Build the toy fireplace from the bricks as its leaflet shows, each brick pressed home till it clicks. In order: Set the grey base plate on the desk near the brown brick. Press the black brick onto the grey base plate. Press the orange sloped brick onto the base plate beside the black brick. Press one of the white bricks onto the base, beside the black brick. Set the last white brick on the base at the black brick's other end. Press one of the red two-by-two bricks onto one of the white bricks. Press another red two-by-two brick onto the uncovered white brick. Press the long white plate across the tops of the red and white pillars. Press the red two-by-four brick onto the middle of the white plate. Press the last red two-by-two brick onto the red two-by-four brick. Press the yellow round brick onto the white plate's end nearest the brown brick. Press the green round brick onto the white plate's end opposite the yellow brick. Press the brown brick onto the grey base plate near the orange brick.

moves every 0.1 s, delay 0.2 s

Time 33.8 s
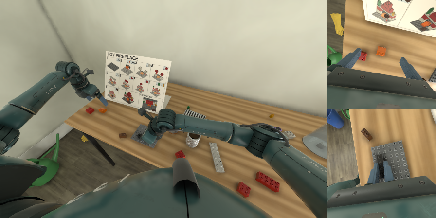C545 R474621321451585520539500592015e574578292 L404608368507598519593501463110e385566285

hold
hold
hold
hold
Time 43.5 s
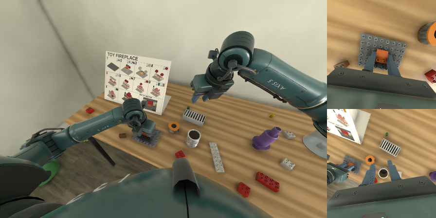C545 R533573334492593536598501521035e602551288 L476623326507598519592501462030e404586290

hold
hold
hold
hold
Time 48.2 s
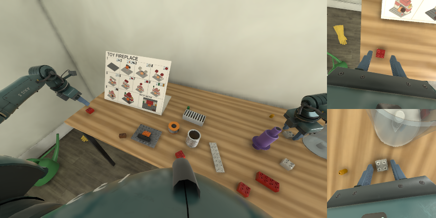C545 R656622327531595501501501400050e627561253 L386608367515595527587500450050e378561277

hold
hold
R500500500500500500460
R500500500500500500460
R500500500500500500460
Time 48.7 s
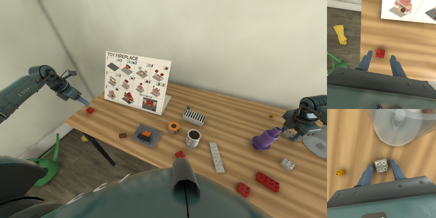C545 R656623327531595501501501400049e627561253 L386608367515595527587500450050e378561277

R500500500500500500464
hold
hold
hold
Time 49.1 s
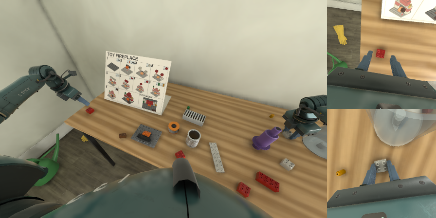C545 R656623327531595501501501400031e627561253 L386608367515595527587500450050e378561277

hold
R500491500
R497481501500499500500
R485470503500491502500
R472463504500482504500e508483490
R464459505500478504500
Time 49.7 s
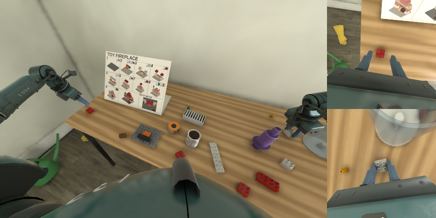C545 R655618327530595502503501400031e627560252 L386608367515595527587500450050e378561277

R460460506500477503500
R458464507501477503500 L500500500
R456467507501477502500
R454471507501477501500
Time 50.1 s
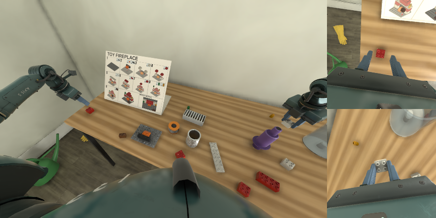C545 R637599330523597513539503408031e630553248 L386608367515595527587500450050e378561277

R451474508501477501500
R449479509502477501500
R447484509502477500500
R447491509501477499500
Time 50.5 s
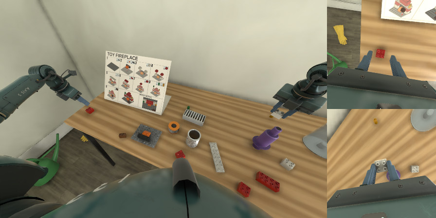C545 R616588333516596521567505426031e629551251 L386608367515595527587500450050e378561277

R446495509501477499500
R445499507501478499500
R444500506501478499500
R444500504500477498500
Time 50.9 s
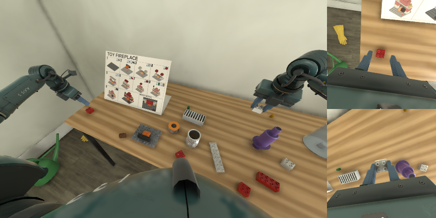C545 R597585336511596527586505449031e627552257 L386608367515595527587500450050e378561277

R444500502500477498500
R445500499499478498500
R445500497499478499500
R444500494499477499500
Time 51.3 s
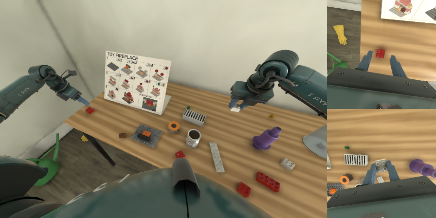C545 R573585337505595530598502479031e621555267 L386608367515595527587500450050e378561277

R445500492498477499500e479498525
R445500490498477499500e475499526
R446501489498478499500e475501524
R446504487498478500500
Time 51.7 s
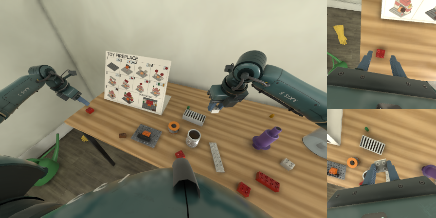C545 R550585334497596528599499512031e612556278 L386608367515595527587500450050e378561277

R446507487498477500500
R448512487498477500500
R449516487499477501500
R450521487499477502500
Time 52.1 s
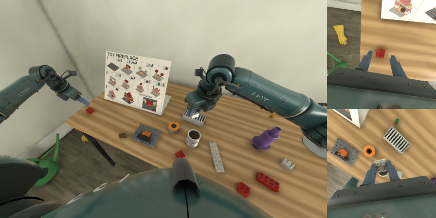C545 R524589328489597522588499548031e597557290 L386608367515595527587500450050e378561277

R452525487500477502500
R455529489501478502500
R456532488501477502500
R461532490501479503500
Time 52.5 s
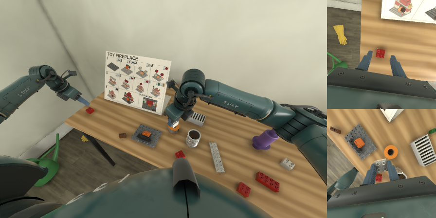C545 R504599323480597516567501574031e585563295 L386608367515595527587500450050e378561277

R466532491502481503500
R477523494502486503500
R487514497501491502500
R492509498501495501500
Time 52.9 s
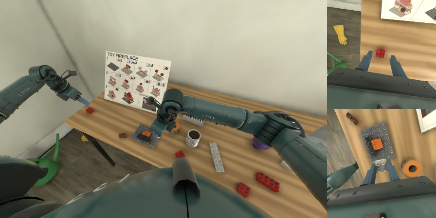C545 R490611319473596512545501590031e577569295 L386608367515595527587500450050e378561277

R493508498501496501500
R495504499
hold
R500500500
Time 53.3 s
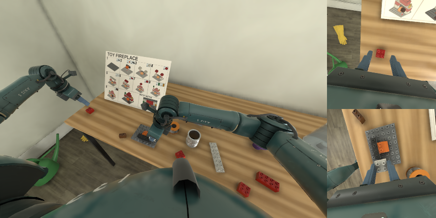C545 R487615318471595512539501592031e575571295 L386608367515595527587500450050e378561277

hold
R501501500
R501504500
R500508500
R500511500
R500512499
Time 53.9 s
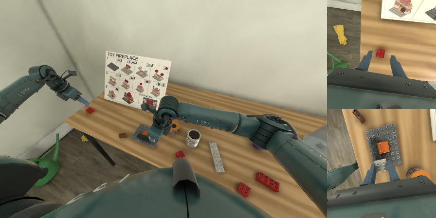C545 R487616318471595512539501592031e575572294 L386608367515595527587500450050e378561277

R500509500
hold
R500500500
hold
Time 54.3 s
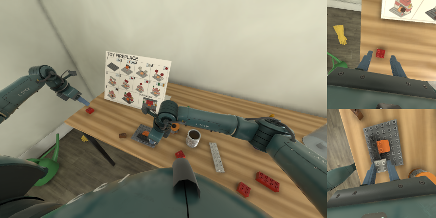C545 R487620318471595512539501592031e575573294 L386608367515595527587500450050e378561277

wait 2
R499501500
R499507500
R499512499
R500511499
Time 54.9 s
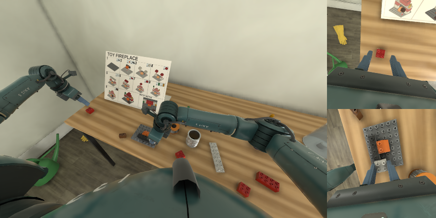C545 R487621318471595512539500592031e575574294 L386608367515595527587500450050e378561277

R500512500
hold
hold
R500506500
R500502500
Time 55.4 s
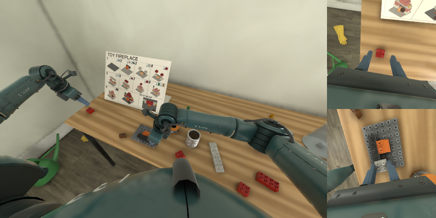C545 R486622318471595512539500592031e575574294 L386608367515595527587501450050e377561278

R500501500
hold
hold
R500500500499500499520
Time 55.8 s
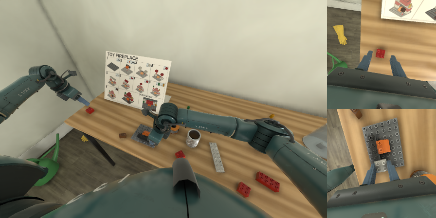C545 R486622318471595512539500592031e575574293 L386608367515595527587500450050e378561277

hold
hold
hold
hold
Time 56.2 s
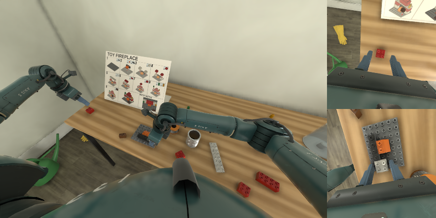C545 R487622318472595512539500592051e575574294 L386608367515595527587500450050e378561277

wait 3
Re499509496
Re496521489
Re492530484
R500500500e489531482
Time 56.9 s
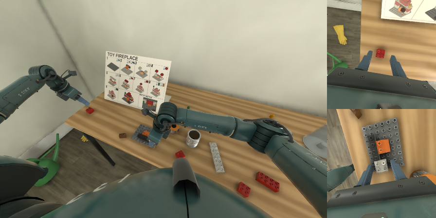C545 R487621318472595511539501592051e575575293 L386608367515595527587500450050e378561277

Re487531481
Re485529480
R500500500e483527480
Re487519485
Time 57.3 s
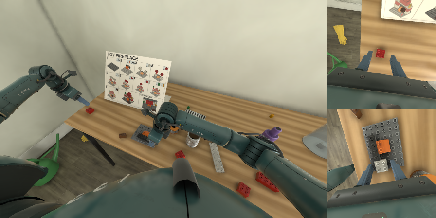C545 R487622318472595511539501592051e569590284 L386608367515595527587500450050e378561277

hold
hold
hold
R500490500
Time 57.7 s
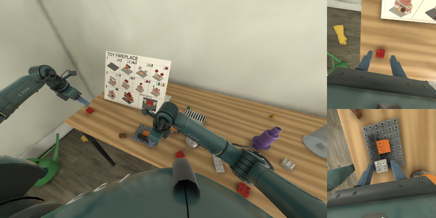C545 R487621318472595511539501592051e565595280 L386608367515595527587500450050e378561277

R504479499
R518472496502500501500e521487507
R535472492504501502500e538488501
R545474489504502502500
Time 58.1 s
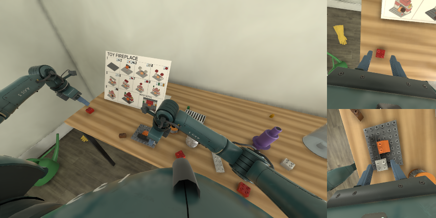C545 R488616318471595512539500592051e568592282 L386608367515595527587500450050e378561277

R547475489504502501500e546489491
R548478490503503501500e549484490
R550481490502504501500e548485484
R552486490500504501500
